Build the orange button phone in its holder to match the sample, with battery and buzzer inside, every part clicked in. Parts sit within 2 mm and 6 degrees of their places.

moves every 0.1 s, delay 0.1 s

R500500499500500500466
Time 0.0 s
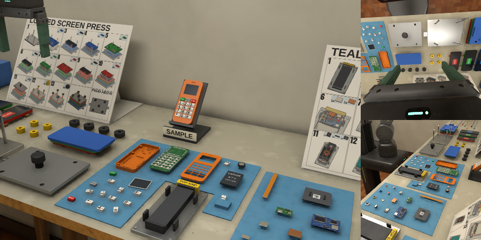C524 R412552462500600500409500540110e399480371

R507500498
R519500497
R534502495
R548505493500501500500
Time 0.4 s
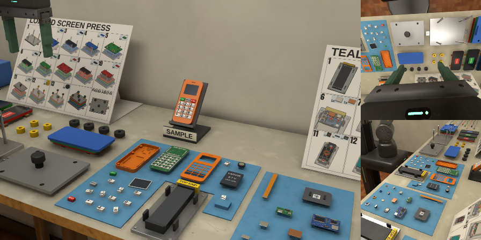C524 R417553461500600500409500540078e400480371

R556511490
R560519488500501500500
R559528486500501499500
R556535486500501499500
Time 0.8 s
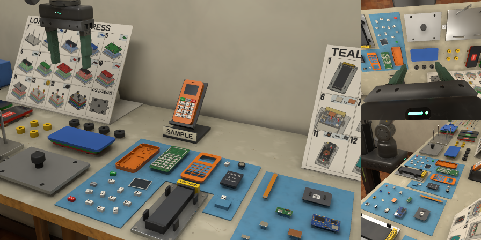C524 R442559457499600500409499542076e404481374

R551542486500501499500
R546547486500501499500
R540549486500501499500
R535548487500501499500
